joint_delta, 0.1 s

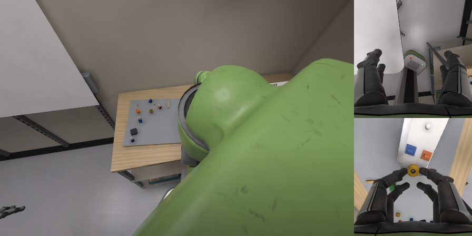R joints 65 -29 86 49 129 135 -62, 245 -546 119, 0 -1 -100, -60 80 0, 23, tips 19 -18 148, 18 20 148, -18 16 147, -18 -16 147. L joints 16 -3 76 45 107 163 -148, 515 322 202, 0 0 -100, 52 -85 0, 126, tips 18 74 147, 18 -74 147, -18 -74 147, -18 74 147. Torso joints 798. Base. Head -56 55. Camera 73 -60 774, 32 -48 -82, -83 -56 0

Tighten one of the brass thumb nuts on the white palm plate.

R501500496501502497502484t500514492i500477488m500483491r500517491 L500499501500500500500500 B500500500
